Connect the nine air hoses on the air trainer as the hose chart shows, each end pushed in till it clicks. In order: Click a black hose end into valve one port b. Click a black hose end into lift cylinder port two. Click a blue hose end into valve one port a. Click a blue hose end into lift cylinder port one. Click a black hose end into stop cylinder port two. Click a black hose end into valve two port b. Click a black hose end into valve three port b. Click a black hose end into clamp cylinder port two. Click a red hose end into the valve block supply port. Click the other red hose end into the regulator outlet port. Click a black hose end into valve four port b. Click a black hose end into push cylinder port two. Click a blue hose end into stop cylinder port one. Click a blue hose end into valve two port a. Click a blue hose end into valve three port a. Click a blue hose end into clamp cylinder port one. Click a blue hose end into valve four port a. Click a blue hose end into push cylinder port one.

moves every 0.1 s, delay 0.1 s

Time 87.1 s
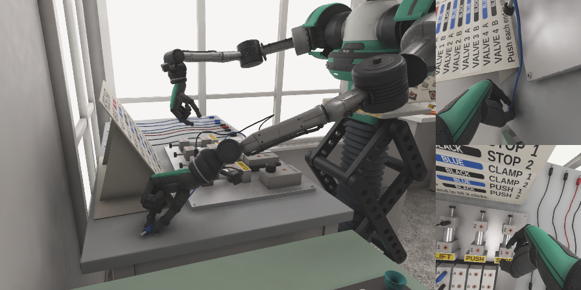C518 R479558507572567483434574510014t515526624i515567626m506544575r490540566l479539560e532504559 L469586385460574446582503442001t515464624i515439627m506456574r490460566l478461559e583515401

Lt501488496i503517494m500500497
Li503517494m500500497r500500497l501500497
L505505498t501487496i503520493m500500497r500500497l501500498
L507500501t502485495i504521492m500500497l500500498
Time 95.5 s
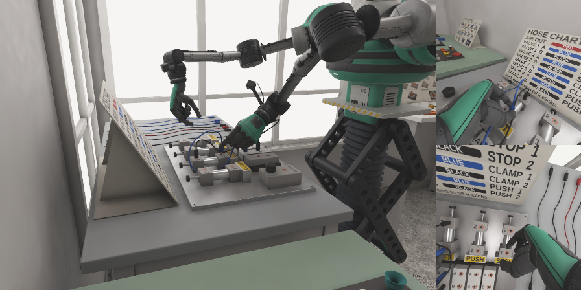C518 R479558507572567483434574510014t515526624i515567626m506544575r490540566l479539560e532503559 L507568466427568511520506598001t515465625i516442626m506455563r490457556l478459551e566490421

L500501500t501486496i502515495
L500502500
Lt501485495
L501502500t501483494i503518493
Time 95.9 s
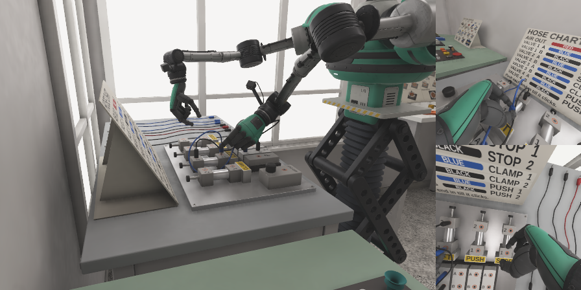C518 R479557507572567483434574510014t515526624i515567626m506544575r490540566l479539560e532503559 L507568466427568511520506598001t516465625i516442626m506455562r490457556l478459551e566490421

L500503500t501480493i503521492
L500503500t502478492i504524490
L500503500t502475490i505526488
L500504500t502473489i505528487
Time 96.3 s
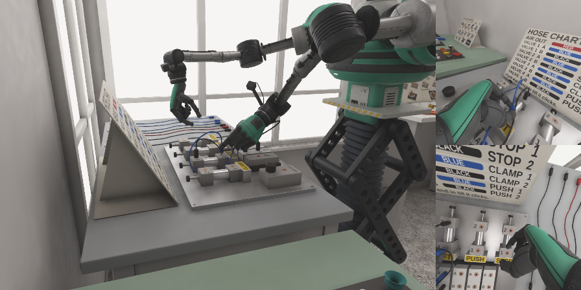C518 R479557507572567483434574510014t515526624i515567626m506544575r490540566l479539560e532503559 L507568466427567511520506598001t516465625i516442626m506455562r490457556l478459551e566491421

L500505500t502472488i505529486
L500505500i505529486
L500504500
hold
